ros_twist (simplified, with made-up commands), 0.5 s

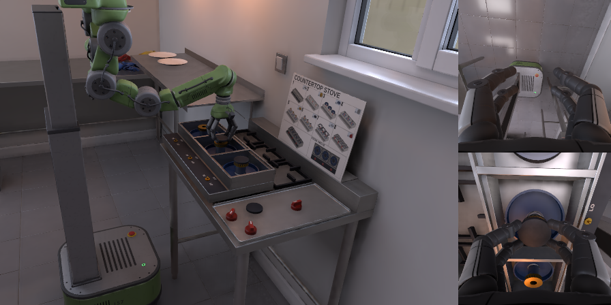R 466 -267 122, 0 0 -100, -100 -5 0, 39, tips 19 -27 146, 18 28 146, -18 27 146, -18 -28 146. L 90 454 120, 0 0 -100, 100 6 0, 60, tips 18 38 147, 18 -38 146, -18 -38 146, -18 38 146. Base. Camera -150 -1539 728, 41 80 -43, 90 -44 5

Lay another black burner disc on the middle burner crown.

right_twist: {linear: {x: 0.000, y: 0.000, z: -0.003}, angular: {x: 0.00, y: 0.00, z: 0.00}}
right_gripper: {position: 0.024}
right_thumb: {thumb_x: 0.000, thumb_y: 0.000, thumb_z: 0.000}
right_index: {index_x: 0.002, index_y: 0.000, index_z: 0.000}
right_middle: {middle_x: 0.002, middle_y: 0.000, middle_z: 0.000}
right_ring: {ring_x: 0.002, ring_y: 0.000, ring_z: 0.000}
left_twist: {linear: {x: 0.000, y: -0.001, z: 0.001}, angular: {x: 0.00, y: 0.00, z: 0.00}}
left_gripper: {position: 0.060}
left_thumb: {thumb_x: 0.000, thumb_y: 0.000, thumb_z: 0.000}
left_index: {index_x: 0.000, index_y: 0.000, index_z: 0.000}
left_middle: {middle_x: 0.000, middle_y: 0.000, middle_z: 0.000}
left_ring: {ring_x: 0.000, ring_y: 0.000, ring_z: 0.000}
cmd_vel: {linear: {x: 0.000, y: 0.000}, angular: {z: 0.000}}
